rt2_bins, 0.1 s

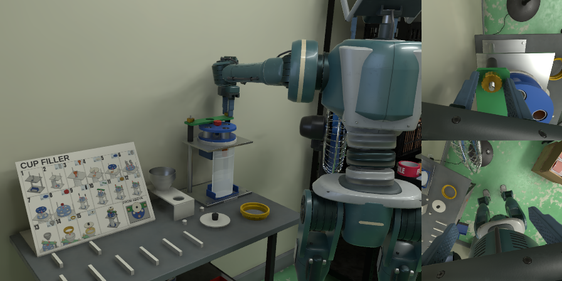R 288 -12 674, 0 0 -100, 0 -100 0, 110. L 545 494 333, 0 0 -100, -81 -59 0, 40. Base. Camera -1196 254 705, 95 17 -27, 18 -98 3

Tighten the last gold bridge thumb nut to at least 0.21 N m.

0 128 128 128 128 128 128 0 128 128 128 128 128 170 163 128 128 128
